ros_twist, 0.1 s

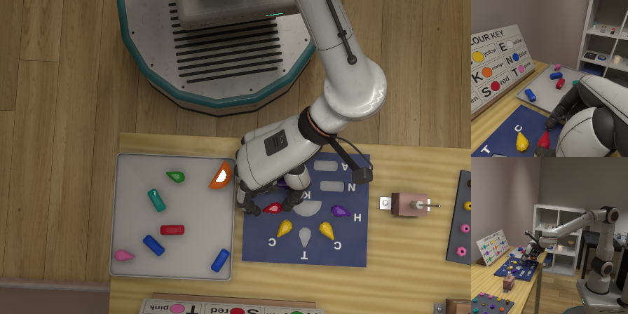R 609 17 34, 52 0 -85, 0 -100 1, 21, tips 22 38 176, 21 96 178, 10 64 89, -15 61 79, -31 59 72. Base. Camera 579 -42 1011, -7 1 -100, 15 99 0

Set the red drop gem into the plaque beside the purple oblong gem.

twist: {linear: {x: 0.000, y: 0.000, z: 0.000}, angular: {x: 0.00, y: 0.00, z: 0.00}}
gripper: {position: 0.025}
thumb: {thumb_x: 0.000, thumb_y: 0.000, thumb_z: 0.000}
index: {index_x: 0.000, index_y: 0.000, index_z: 0.000}
middle: {middle_x: 0.000, middle_y: 0.000, middle_z: 0.000}
ring: {ring_x: 0.014, ring_y: -0.005, ring_z: 0.004}
little: {little_x: -0.017, little_y: 0.001, little_z: 0.000}
cmd_vel: {linear: {x: 0.000, y: 0.000}, angular: {z: 0.00}}
